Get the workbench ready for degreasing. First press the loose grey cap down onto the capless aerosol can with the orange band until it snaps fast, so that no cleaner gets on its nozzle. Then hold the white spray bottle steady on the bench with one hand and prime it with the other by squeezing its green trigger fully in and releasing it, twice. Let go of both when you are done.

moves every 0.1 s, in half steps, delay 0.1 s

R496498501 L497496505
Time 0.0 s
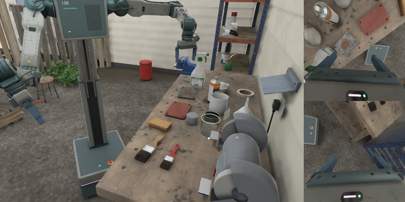C528 R392607420541591495554471421110e340592502 L553591565500600500408500460110e542522654

L496502499498498498500
L496510491495494495500
L496522472490488490500
L494532452485482487500
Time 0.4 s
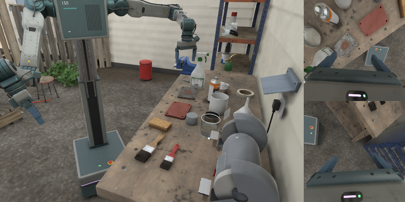C528 R392607420541591495554471421110e340592502 L553592564501600498409501458110e542527655

L491540430480476484500
L487544415480472482500
R498498500 L487548405479470480500
L486550401479468478500
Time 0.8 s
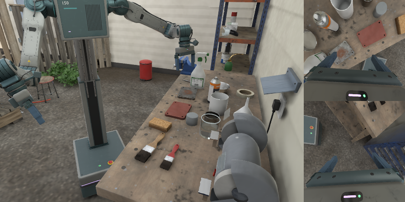C528 R392607421541591494554471421110e340592502 L552600552512599488416503445110e535557649

L488552400479468478500
L487550403476468477480
L490550406478470476500
L490550408478468476500
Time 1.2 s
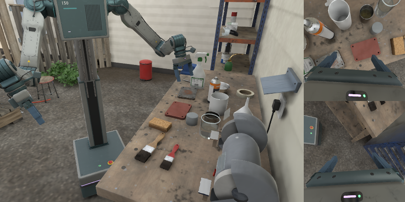C528 R392607420541591495554471421110e340592502 L550610532529593478431505428110e514591627

L490550408480468476500
L490550408480468476500
L490550408482470473500
L490550408482470473500
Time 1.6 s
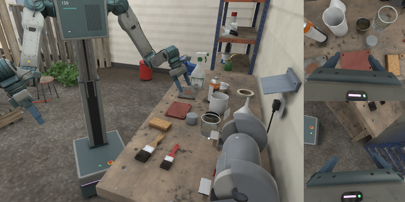C528 R392607420541591495554471421110e340592502 L549618518544586475445504417090e499602613

L490550408482470473500
L490552410482468473500
L494554419484470475500
L499554429487472476500
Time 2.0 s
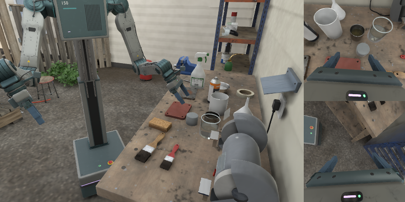C528 R392607420541591495554471421110e340592502 L548628501561576477462502407090e480609596

L502550444489478480500
L501542459492486483500
L501528477495492489500
L500514492
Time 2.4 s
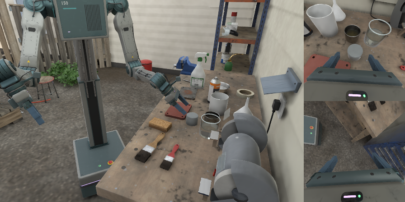C528 R392607420541591495553471421110e340592502 L547636491572567481475500403090e471609584

hold
hold
hold
hold
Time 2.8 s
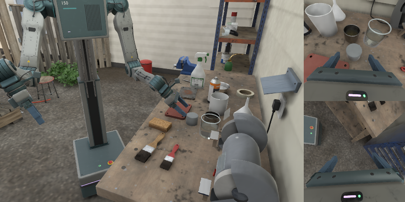C528 R392607420541591495553471421110e340592502 L547637490573566482476500403090e469608583

L500498502
hold
L501496504
hold
L501496506
hold
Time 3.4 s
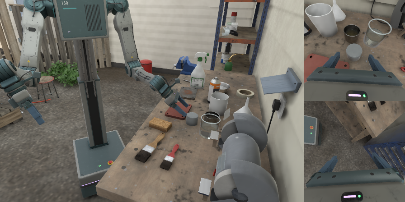C528 R392607420541591495553471421110e340592502 L548637490573566482476500403090e470608583

hold
hold
L508506498498500500497
L518518496
L533534493
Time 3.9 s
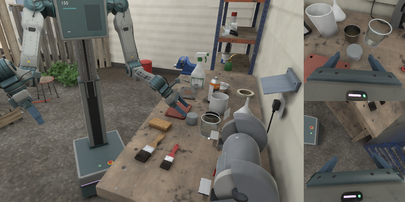C528 R392607420541591495554471421110e340592502 L548637491573566482476500403090e470608583

L545546490
L551550489500500498500
L549550489
L539540491
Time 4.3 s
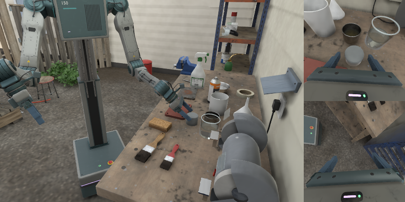C528 R392607420541591495553471421110e340592502 L555645489573566481476500403087e475606580

L528528496
L516512499
hold
hold
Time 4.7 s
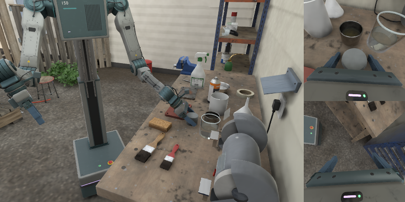C528 R392607420541591495554471421110e340592502 L561651487574565481476500403087e479604577

L498498502500500500460
L498498502500500500460
L498498502500500500460
hold
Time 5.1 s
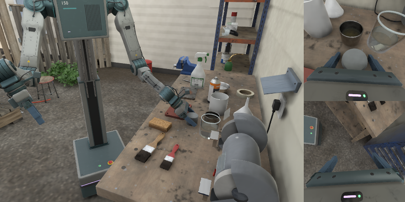C528 R392607420541591495553471421110e340592502 L561651487574565481476500403085e479603577

L498498502500500500460
L498496502500500500490
L498494502500500500490
L500482502500500500490
L501468504
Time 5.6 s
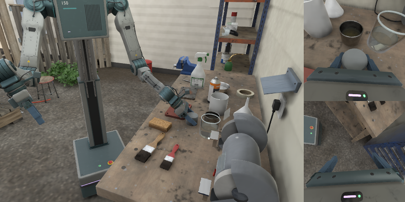C528 R392607420541591495553471421110e340592502 L561651487574565481476500403064e479603577

L503446516
L505428530
L516416552500502500500
L528412570
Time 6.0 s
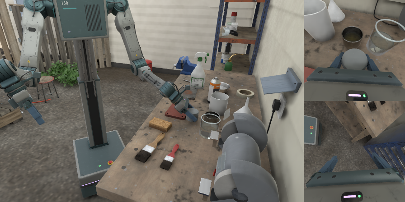C528 R392607420541591495554471421110e340592502 L561644489573565481476500403064e479605580

L542416579500504500500
L554418578500504500500
L560420575
L561420575500502500500
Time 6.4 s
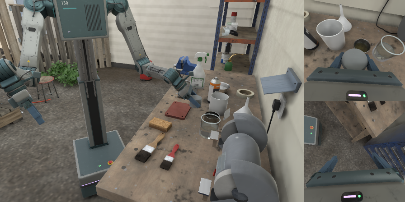C528 R392607420542591495553471421110e340592502 L568629501573565480474500404064e487606593

L560418575
L558418577500502500500
L558418577
L560420577500504500500
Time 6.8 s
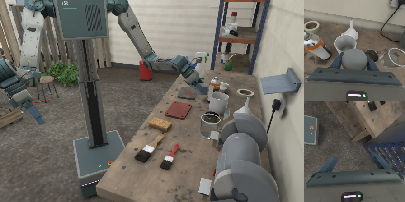C528 R392607420541591495554471421110e340592502 L579616514573565479472500404064e501601606

L563426580
L565434582
L568456587
L571476589
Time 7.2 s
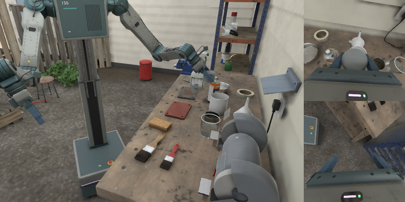C528 R392607420541591495554471421110e340592502 L590603528572565478471500404064e516590622

L568498585502502500500
L559510573
L543512556500502500500
L527510539
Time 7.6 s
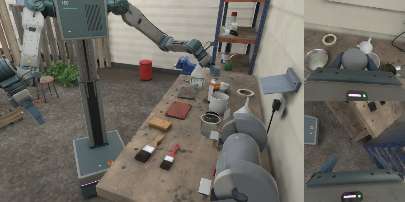C528 R392607421541591495554471421110e340592502 L602602542572566477470500405064e526576637

L513504522
L504500509
hold
hold
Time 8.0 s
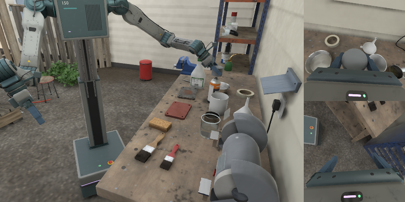C528 R392607420541591495554471421110e340592502 L606603547572566477470500405064e528572642

hold
L497496503
hold
L496500501
L496506501
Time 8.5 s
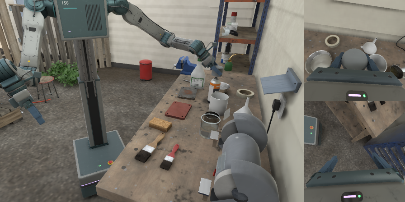C528 R392607420541591495554471421110e340592502 L606603547572566477470500405064e528572642

L496510501
L496510501
L496510501
L496510501
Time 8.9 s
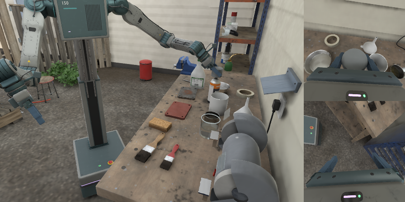C528 R392607420541591495554471421110e340592502 L606605547572566477470500405064e527573642

L496510501
L496510501
L498510500
L498510500
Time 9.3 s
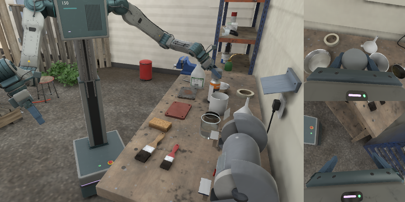C528 R392607420541591495554471421110e340592502 L606608547572566477470500405064e526575641

L498510500
L496510501
L496510501
L497510503
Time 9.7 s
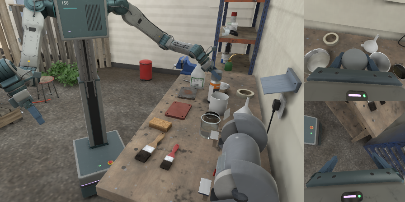C528 R392607420541591495554471421110e340592502 L606610547572566477470500405064e525576641

L497510503
L497510503
L496510501
L498510500
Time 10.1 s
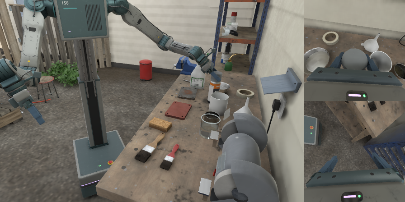C528 R392607420541591495554471421110e340592502 L606613547572566477470500405064e524577640

L498510500
L498510500
L497512503
L498518502
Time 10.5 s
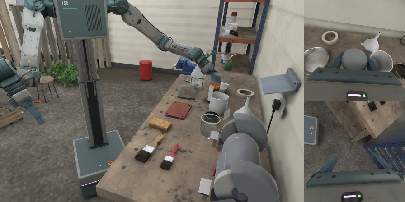C528 R392607420541591495554471421110e340592502 L606614547572565477469500405064e523579640

L498522502
L498528502500500502500
L498532502
L500536502
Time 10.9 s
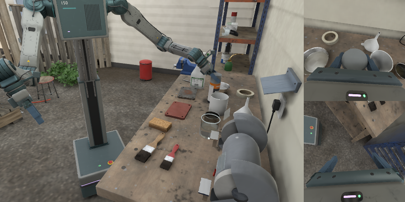C528 R391607421542591494553471421110e340592502 L606615547573565477469500405064e523579639

L504504499500500500500
L502504502500500502500
L504504501
hold
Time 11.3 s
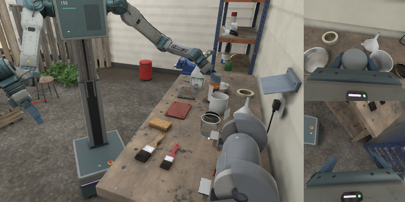C528 R391607420542591495553471421110e340592502 L606615547573565477469500405064e523580639

hold
hold
L498502502
L498496502
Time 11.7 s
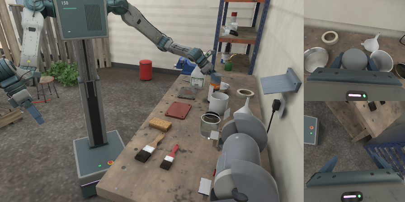C528 R392607420542591494553471421110e340592502 L606615547572565476469500405064e523579640

L498490502500500502500
L498488502
hold
hold
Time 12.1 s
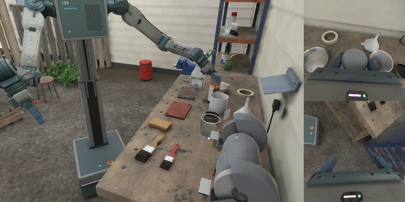C528 R392607420541591495554471421110e340592502 L606615547572566477469500405064e524578640

hold
hold
hold
hold
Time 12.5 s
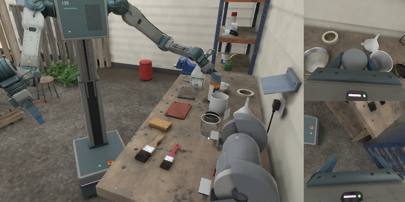C528 R392607420541591495554471421110e340592502 L606614547572566477469500405064e524578640

L496500501
L497504503500500498527
hold
L495500503
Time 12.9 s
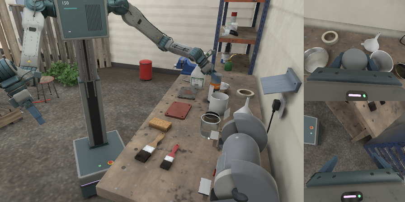C528 R392607420541591495554471421110e340592502 L606615547572565476469500405064e524578640

hold
hold
hold
R500498502 L496494501
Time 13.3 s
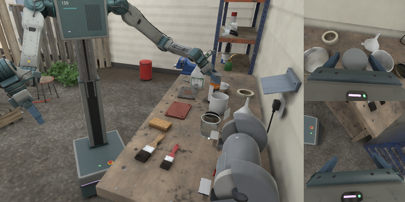C528 R392607420541591495554471421110e340592502 L606615547572565477469500405091e523579640

R510496506503504497500 L489482506
R525494511508506492500 L478466511
R545490519515512486500 L461446519498498500500
R565486525520516481500 L444434523
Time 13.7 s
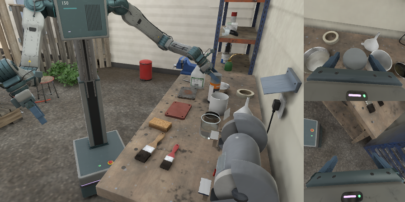C528 R395606421544590496551472419110e341592502 L604612548572565477469500405091e524577642

R582484529523520476500 L421438534500496498500
R591482531525522472500 L403452544501492496500
R595482532524524470500 L397476562502488491500
R595480532524526468468 L400498577501482487515
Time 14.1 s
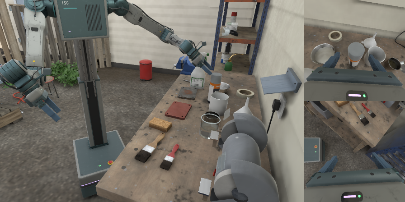C528 R410604426556583503537478410110e347592503 L591603554574564479472500404091e528566652

R598480534522526469500 L410516592501478485500
R599480531519526467500 L420524600499476484500
R601478531519526467500 L425528605499474484500
R601476531517526466500 L430528610499474484500
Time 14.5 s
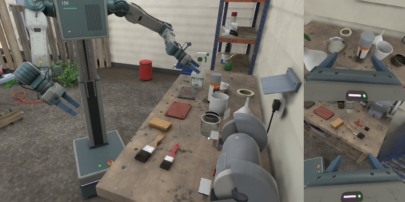C528 R427601431571570503518485403078e354595507 L575606569581557488485502401106e527559664

R599476529517526466500 L435530613499474484500
R597478530515526466500 L444530617500476484500
R590478527513526468500 L465538618499478484500
R581480525512524471500 L489544617499480484500
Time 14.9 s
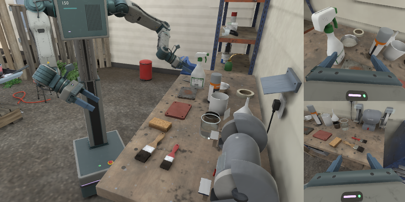C528 R445598436584555497500493400078e363598515 L565611588587549500500502400106e522557673

R564484519509518476500 L515548603499484486500
R546486514506512482500 L530548588500490490500
R524492507504508489500 L533538564498494492500
L528526543
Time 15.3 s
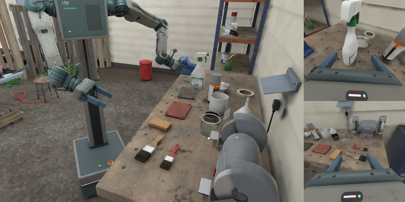C528 R457595440590543490489500401078e370600522 L568620606590542508508500400106e518553680

L515510523
hold
L499498504
hold
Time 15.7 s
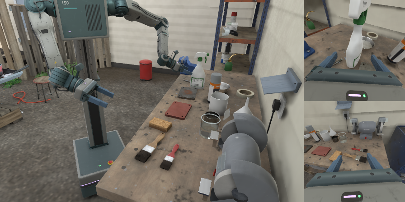C528 R457595440590542489488500401078e371600523 L571623610591541508509500400106e519550681

hold
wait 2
R495496503 L494496499
hold
L494496499
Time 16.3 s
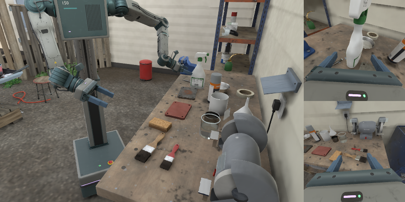C528 R457595440590542489488500401078e371600523 L571623610591541508509500400106e519550681

hold
hold
hold
L506500501500504500500
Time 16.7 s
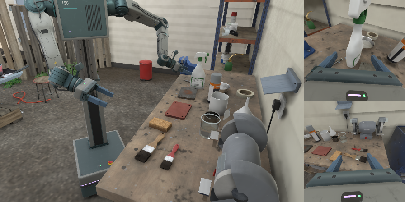C528 R457595440590542489488500401078e370600524 L570623610591541508509500400106e518551681

L515504503500510500500
L530510506500516500500
L541516507500522500500
L555520506502530498500
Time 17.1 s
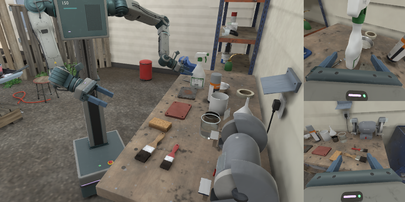C528 R457595440590542489488500401078e370600524 L574625610591541502503500400106e520548681

L561522505502536498500
L560524501500538500500
L554522494500538500500
L543518491500534502500
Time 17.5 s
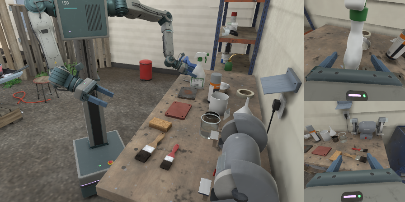C528 R457595440590542489488500401078e370600524 L585629610590540483482500402106e525539678

L533514493500528500500
L523508493500522500500
L516504497500516500500
L507500496
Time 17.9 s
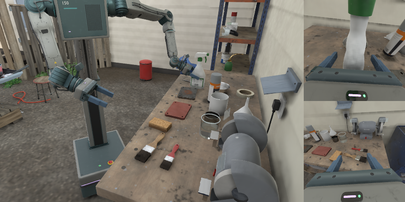C528 R457595440590542489488500401078e370600524 L591632609586540469466500406106e526537678

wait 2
L498496500500500500460
L498496502500500500460
L498496502500500500460
hold
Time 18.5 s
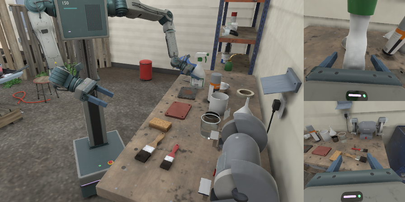C528 R457595440590542489488500401078e370600524 L592633608585541466463500407106e527537677

hold
L496496501500500500460
L496496501500500500473
hold
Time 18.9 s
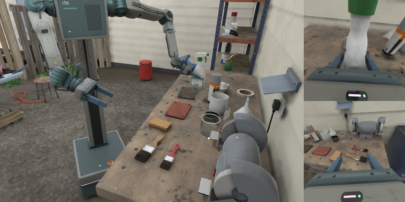C528 R457595440590542489488500401078e370600524 L592633608585541466463500407066e527537677

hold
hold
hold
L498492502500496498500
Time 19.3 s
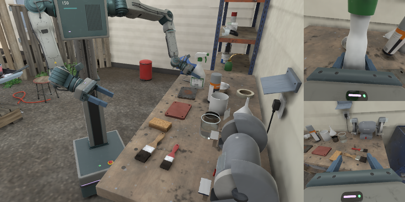C528 R457595440590542489488500401078e370600524 L592633608585541466463500407055e527537677

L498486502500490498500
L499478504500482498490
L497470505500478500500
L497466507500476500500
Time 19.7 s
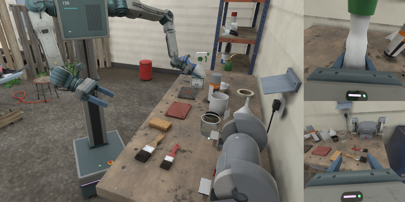C528 R457595440590542489488500401078e370600524 L593631609587540472470500405056e527537677

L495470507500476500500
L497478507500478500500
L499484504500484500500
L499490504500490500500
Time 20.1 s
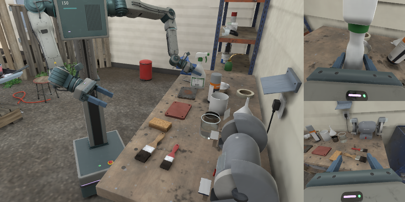C528 R457595440590542489488500401078e370600524 L592627610590541485483500401056e531533673

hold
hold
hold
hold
